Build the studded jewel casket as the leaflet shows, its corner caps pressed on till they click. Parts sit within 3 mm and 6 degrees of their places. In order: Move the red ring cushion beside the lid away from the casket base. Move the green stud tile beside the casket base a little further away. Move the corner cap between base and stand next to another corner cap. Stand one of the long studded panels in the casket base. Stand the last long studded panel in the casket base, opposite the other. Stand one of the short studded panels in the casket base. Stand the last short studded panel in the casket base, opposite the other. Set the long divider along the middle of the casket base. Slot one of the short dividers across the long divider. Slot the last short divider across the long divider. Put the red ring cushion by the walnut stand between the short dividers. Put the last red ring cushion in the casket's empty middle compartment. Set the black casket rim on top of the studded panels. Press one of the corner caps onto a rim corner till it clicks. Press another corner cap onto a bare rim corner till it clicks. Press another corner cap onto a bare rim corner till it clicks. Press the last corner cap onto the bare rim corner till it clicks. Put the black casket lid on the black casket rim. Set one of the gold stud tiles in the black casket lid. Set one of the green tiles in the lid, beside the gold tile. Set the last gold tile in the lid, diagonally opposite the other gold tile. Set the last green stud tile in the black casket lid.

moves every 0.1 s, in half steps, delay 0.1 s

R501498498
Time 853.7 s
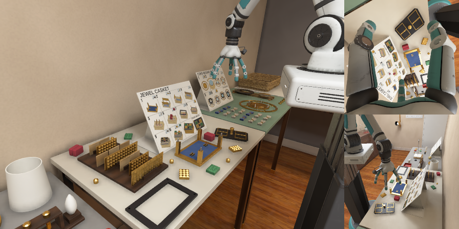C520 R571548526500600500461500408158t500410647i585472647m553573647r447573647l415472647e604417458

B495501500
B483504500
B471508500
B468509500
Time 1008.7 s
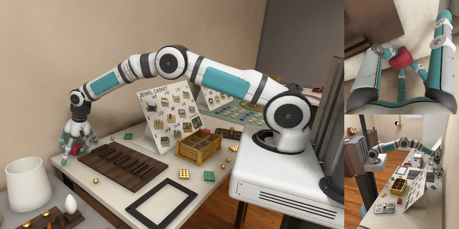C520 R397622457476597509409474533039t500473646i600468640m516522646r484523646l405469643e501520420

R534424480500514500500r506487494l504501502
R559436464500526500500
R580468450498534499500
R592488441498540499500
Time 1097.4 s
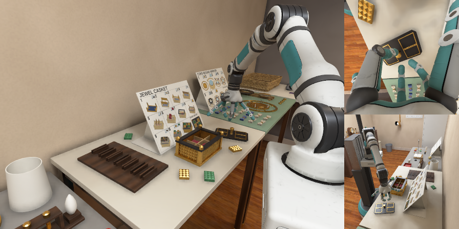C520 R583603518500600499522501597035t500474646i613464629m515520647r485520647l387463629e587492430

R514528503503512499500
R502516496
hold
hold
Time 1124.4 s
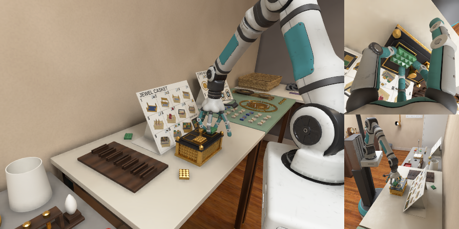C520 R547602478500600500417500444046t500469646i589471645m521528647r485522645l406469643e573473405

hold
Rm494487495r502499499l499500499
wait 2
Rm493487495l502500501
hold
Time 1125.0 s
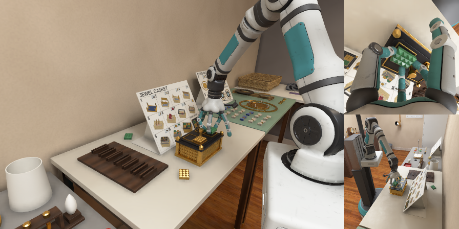C520 R547602478500600500417500444046t500469646i589471645m521528647r485522644l407470644e573473405

hold
R501504498500504500500
R503508499500506500500
R503514499
R501514498
R501510498
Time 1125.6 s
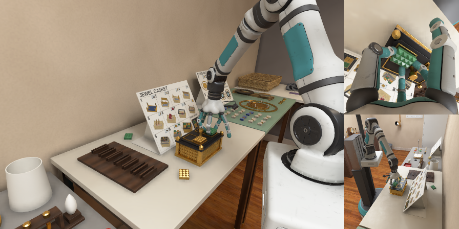C520 R547605478500600500416500446046t500469646i589471645m521528647r485522644l407470644e572474407

Rm494489496l501501500
hold
hold
Rt500505498m497495498r501500499
Rt500499500m500499500r500499500l499499500
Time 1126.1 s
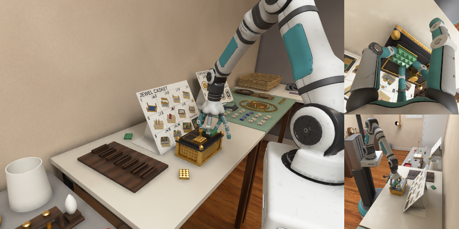C520 R547605478500600499416499446046t500468646i589471645m521528646r485522644l408471644e572474407

Rm500500501r500501500
Rm500501501r499501501
Rt500500499m501501500r499502500
Rm501502500
Rt500497500m503504501r498503500
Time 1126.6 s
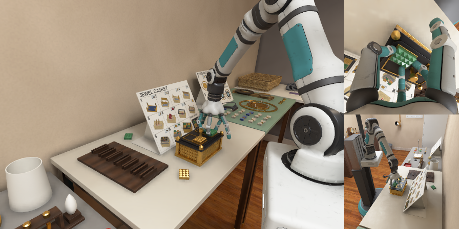C520 R547605478500600500416499446049t500466646i589471645m522528646r484523644l407470644e572474407

Rt500497500m503505501
hold
Rm503504501
Ri507498496m500500501r498503501l495498497
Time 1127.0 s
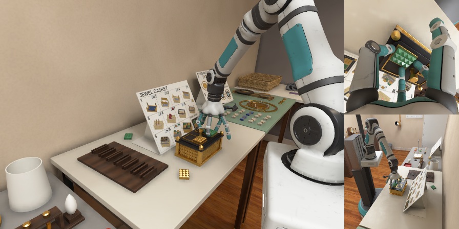C520 R547606478500600500416500446056t500463646i590471645m524533647r482525644l407470644e572474407

Rm498498500
Rr497504501
Ri502499499
Rl499500499
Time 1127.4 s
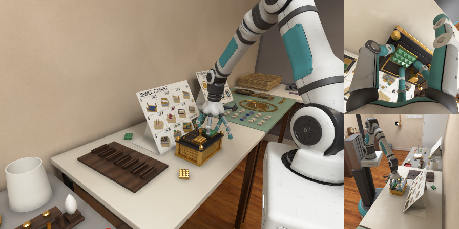C520 R547605478500600500416500446056t500463646i596469642m523531647r481527645l403468641e572474407

R500492500m500499500
R501476498i507497495r499501501l493498495
R496450491500506500500i511496492r499501501l489497492
R489424478500520500500i512496492m499500500r499501501l489497491
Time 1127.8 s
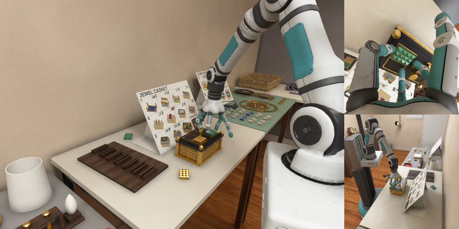C520 R546598477500600500414500449058t500463646i604466636m523530647r479530646l395466636e573472404

R476428460500540500500t500496501i509497493m502503500r497504501l491497493
R462460436500564500500t500495500i506498495m502504500r496504500
R451492423500580500500t500496500r497503500l497499497
R448510419500584500500i503499498
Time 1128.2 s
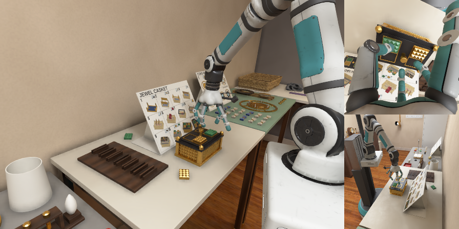C520 R538591464500600501400500495067t500458646i611464630m524533647r476533646l389464631e574466392

R450518420497584501500l499500499
R451520423499582502500l498499498
R451520423499582502500l498499498
R452520421499582502500i502500498l496499496
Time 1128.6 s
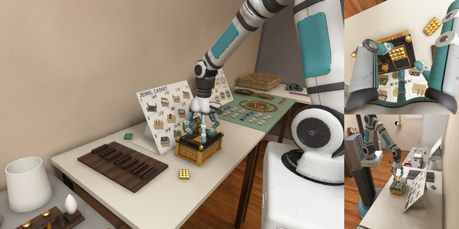C520 R528595449500600501412500547068t500458646i611464631m525534647r476534646l390464632e571465386

R452522421499582502500
R452528421499582502500
R453532424499582502500i503499497
R459548434499572502500
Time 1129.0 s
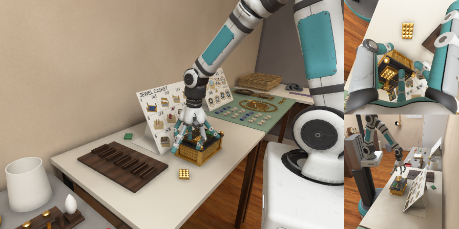C520 R518601432500600501454499589068t500458646i611464631m525534647r476534646l389464631e567465382

R470568451499554502500
R482568470497532501500i502499498
R493552487499514502500
R501530498499504502500
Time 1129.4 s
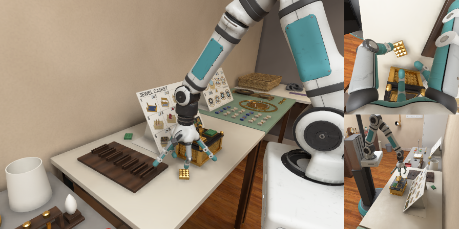C520 R513615425500600500480500598068t500458646i613463629m525534647r476534646l389464631e558469387

Ri500500499
hold
hold
Ri502499498
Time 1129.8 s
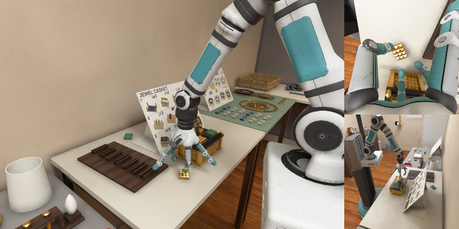C520 R513616425500600500480500598068t500458646i610464632m525534647r476534646l389464631e557469388

Ri502499498
hold
Ri504499496
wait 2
R503510499
R502522501
R502536501
R502546501
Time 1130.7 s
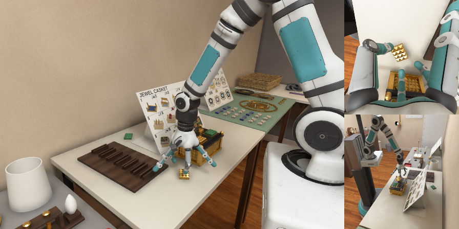C520 R513619425500600500480500598068t500458646i611464631m525534647r476534646l389464631e554472390

R503542499
R500528500
R500512500
R503502499
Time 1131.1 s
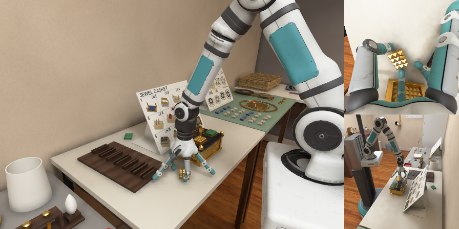C520 R513627425500600500480500598068t500458646i611464631m525534647r476534646l389464631e550475394

hold
hold
Rt500501500i502499498m499499500r501499500l498499498
Rt500505500m497496500r503496500
Rt500508500m495493500r505493500
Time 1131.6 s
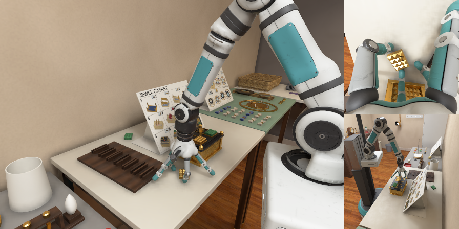C520 R513627425500600500480500598064t500460646i611464631m524533647r477532646l389464631e550475394

Rt500510500m494491500r506492500
Rt500511500m493491500r501499500
Rt500501499m500499499r501499499
Rt500503497i500501500m499499498r503495497l501500500
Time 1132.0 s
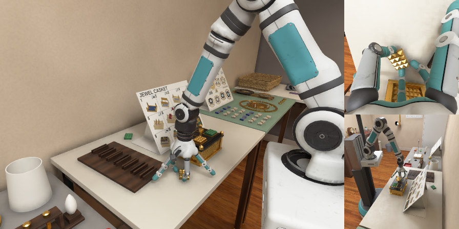C520 R513627425500600500480500598050t500468647i611464631m517524647r479530647l388464630e550475394

Rt500506496i497501503m498497497r506490496l504501503
Rt500508497i494502505l506502505
Rt500509497i493502505m497496498r506491497l505502504
Ri494502505r505490497l503501503
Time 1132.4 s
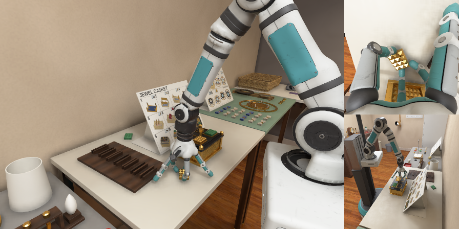C520 R513628425500600500480500598046t500468646i605466636m516522644r481529646l398467638e550475394

Ri494502504l502501501
Ri494502504l501500500
R502496501t500509497i496501503m498498500r505489496l502501501
R502482501i496501503l505502503
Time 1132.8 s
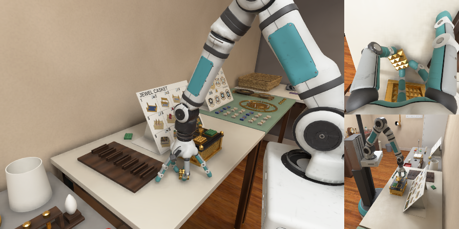C520 R513627425500600500480500598046t500469646i599468641m515521644r480529646l401468640e550475394

R502464501i497501502r505488496l506502504
R503432499i501500499m498499499l506502503
R503404504500502500500
R510386519500506500500
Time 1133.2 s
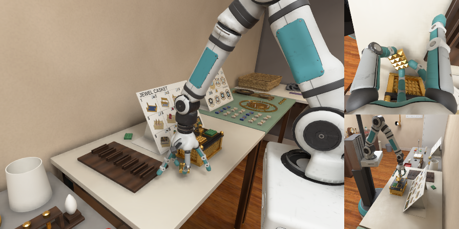C520 R513614425500600500481500598045t500469646i595469643m515520644r480529647l408470644e558469387

R517386539500512500500l503501501
R529404568500520500500
R538428594500528500500
R544456611499534497500
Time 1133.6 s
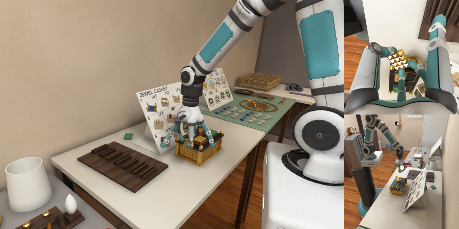C520 R518594438499600500495500600045t500469646i595469643m515520644r479529647l410471645e570464382

R547476619499536497500
R548486620501536498500
R550488621502536501500
R548494620502536501500
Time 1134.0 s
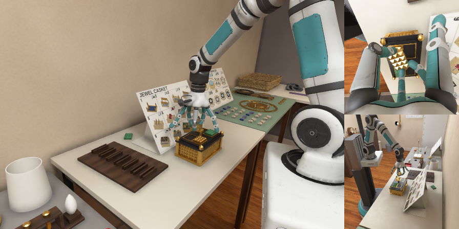C520 R528590464499600500521500598045t500469646i595469643m515520644r479529647l410471645e570467393

R547502615501534498500t500508497m498500500
R537530591501528498500
R526556560503520499500
R513556530503510499500
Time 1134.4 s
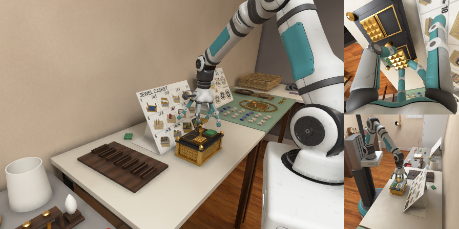C520 R536596484500600499541501591045t500469646i595470643m514521644r479529647l410471645e569475407

R506540510
R503518499
R502504496
hold
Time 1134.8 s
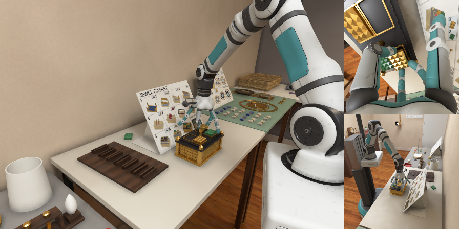C520 R537602485500600500542500591045t500469646i595470643m514521644r479529647l410471645e568477411

hold
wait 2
R500496496
hold
hold
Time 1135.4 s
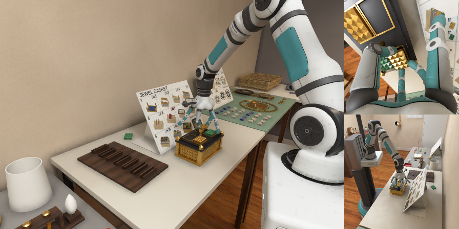C520 R536602485500600500542500591045t500469646i595470643m514521644r479529647l410471645e568477410

hold
Rm498500499r507488495
hold
hold
R503498499500498500500
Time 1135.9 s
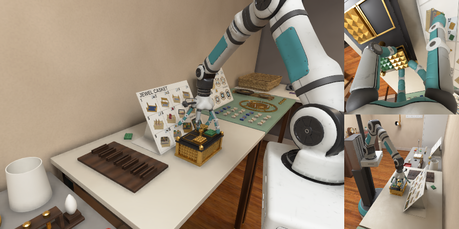C520 R536602485500600500542500591045t500469646i595470643m514521644r479529647l410471645e568477410

R503498499500494500500
R503504499
R501510498
R501512498
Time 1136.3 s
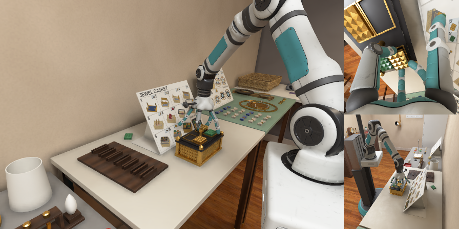C520 R537604485500600500540500592045t500469646i595470643m514521644r479529647l410471645e567478411

R502510496
R504506497
Rr506490496
R501500498
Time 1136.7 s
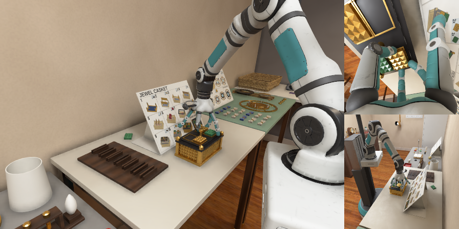C520 R537605485500600500540500592045t500468646i595470643m514521644r480528646l410471645e567478412

hold
R501502498t500506498i504498497m499500500r504492498
Rt500502499i501499499r502497499
Rt500499500i501500500m500501500r500501500
hold
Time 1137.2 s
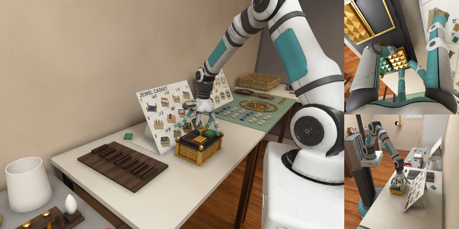C520 R537605485501600500540499592046t500467646i593470644m514521644r479528646l410471645e567478412

Ri502500499m501501500
Rt500500499m501501500r499502501
Rt500497500i503499498m504504501r498503501l496499498
Rt500497500i503499498r497504501
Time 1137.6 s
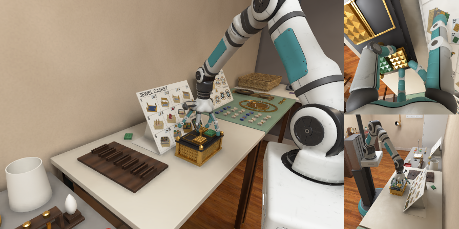C520 R537605485501600500540499592048t500466646i595469643m515522644r479529646l410471645e567478412

Rr497504501
Rr497505501
Rr499502500
Rr501499500
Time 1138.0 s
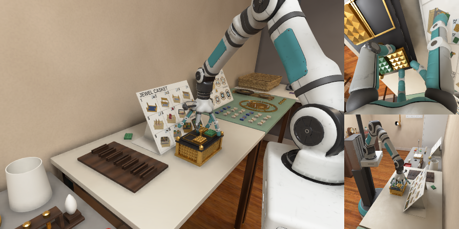C520 R537606485500600500540500592056t500463646i596469643m518525645r477533646l407470643e567479412

Rt500501500r502497500
hold
hold
R501480498
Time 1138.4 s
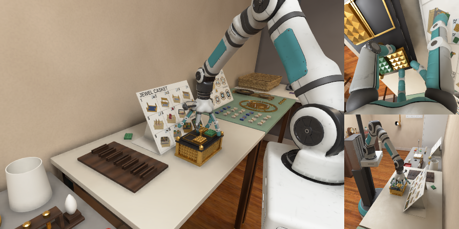C520 R537605485500600500540500592054t500464646i596469642m518525645r478530646l407470643e567479412

R501460498t500499500m500501500
R502432496t500495500i507498495m504506501r497503500l492497495
R502414496t500494500i508497494m505507501l486495491
R501422498i512496490m505506501l486495490
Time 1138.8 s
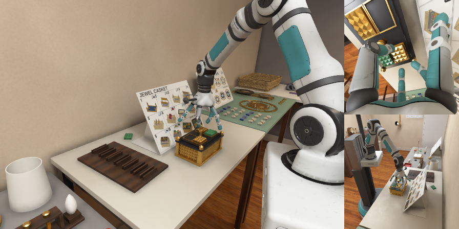C520 R537593485500600500540500592061t500460646i599468641m521530645r477532646l400467639e570474406

R501448498i509497492m504504501r499502500l489496492
R501476498i508497494l493498495
Ri505498496l496499497
R503498499
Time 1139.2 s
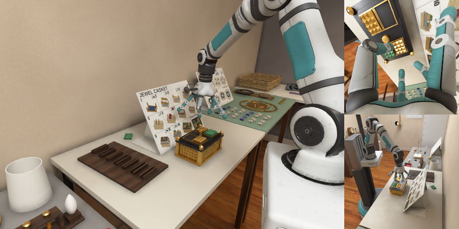C520 R537586485500600500540500592067t500458646i607465635m524533646r476534647l388464630e571472404

Ri505498496l499500499
R501498498
hold
R501494498i504499496l498499498
R501484498e500486500
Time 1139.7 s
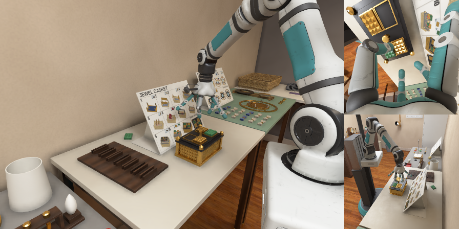C520 R537586485500600500540500592068t500458646i610464632m524533646r476534647l389464631e571472404

R503468499l498499498e499468502
R503454499e500456500
R501446498e502454496
R501448498e502456496
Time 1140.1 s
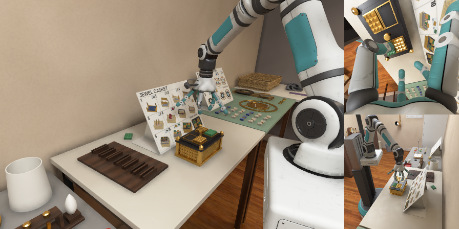C520 R537577485500600500540500592068t500458646i610464631m524533646r476534647l387463629e571464403

R501452498e501458498
R501456498e500460500
R501460498e500460500
R501460498e499460502
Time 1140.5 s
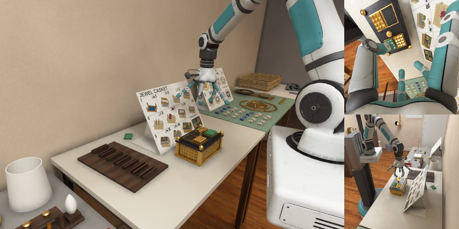C520 R536569485500600500540500592068t500458646i610464631m524533646r476534647l387463629e571455403

R503458499e500458500
R503458499e500458500
R502468496e498460504
R502482496e497474505
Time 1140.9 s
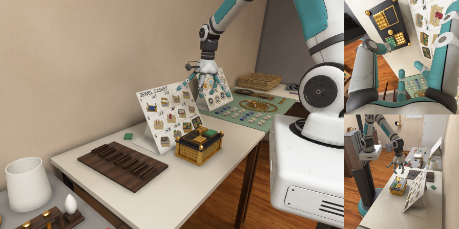C520 R537560485500600500540500592068t500458646i610464631m524533646r476534647l387463629e571446403

R501494498
hold
hold
hold
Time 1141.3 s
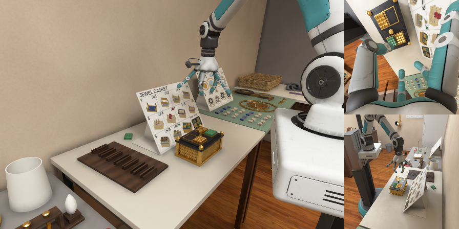C520 R537559485500600500540500592068t500458646i610464631m524533646r476534647l387463629e571445404

hold
B504496500
B513488500
B524478500
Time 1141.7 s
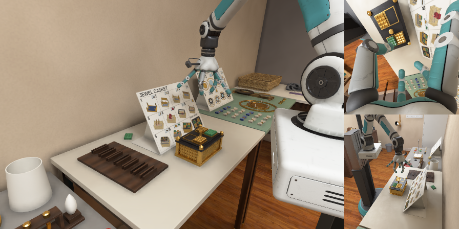C520 R536559486500600500540500592068t500458646i610464631m524533646r476534647l387463629e569445406

B533469500
B539462500
B542460499
B541461499
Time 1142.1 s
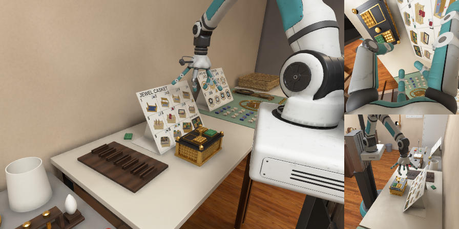C520 R527559508500600500540500592068t500458646i610464631m524533646r476534647l387463629e561445426

B536466500
B527474500
B517484500
hold
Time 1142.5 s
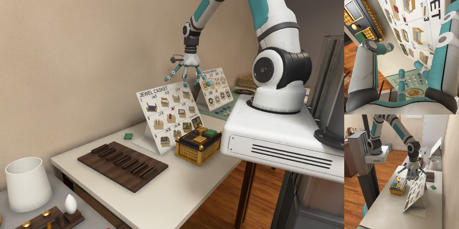C520 R520559524500600500540500592068t500458646i610464631m524534646r476534647l387463629e554445441

hold
hold
hold
hold
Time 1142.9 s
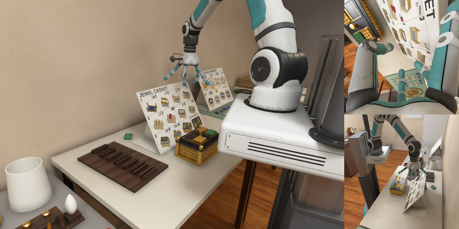C520 R520559523500600500540500592068t500458646i610464631m524534646r476534647l387463629e554445442

hold
hold
hold
R490494492
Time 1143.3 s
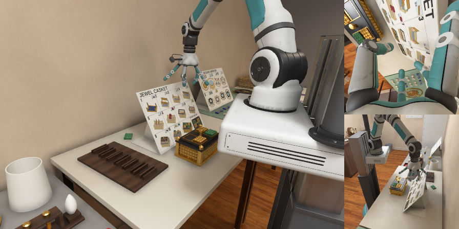C520 R520559523500600500540500592068t500458646i610464631m524534646r476534647l387463629e554445442

R475490487
R445488475500498500500
R419490465500496500500
R399490456502496501500
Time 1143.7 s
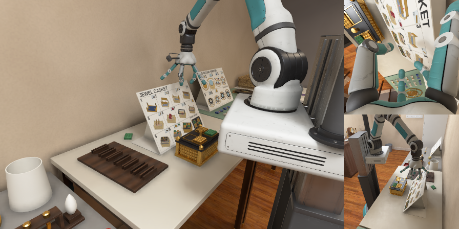C520 R511558520500600500539500592068t500458646i610464631m524534646r476534647l387463629e550445440

R390488451502496501500
R388488450502496501500
R389492448500496500500
R393500450499496502500
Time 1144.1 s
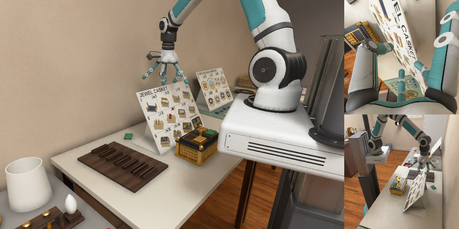C520 R488556510501600501536498593068t500458646i610464631m524534646r476534647l387463629e541446437

R400510450
R408518452501498503500
R414526453
R419532453501498503500
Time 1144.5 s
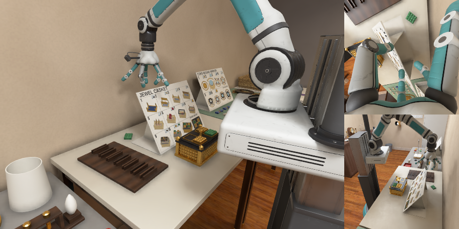C520 R466559499500600502535498594068t500458646i610464631m524534646r476534647l387463629e532451436

R423540453
R428550456
R436564463501498503500
R451580473
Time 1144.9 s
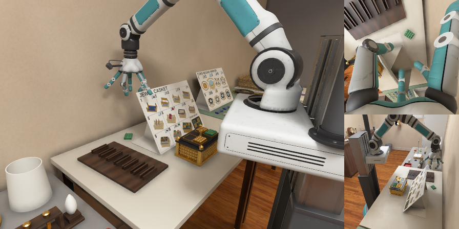C520 R450569489500600502534498594068t500458646i610464631m524533646r476534647l387463629e521458436

R465590485
R480592498499498502500
R494586511499494502500
R506576522499492502500
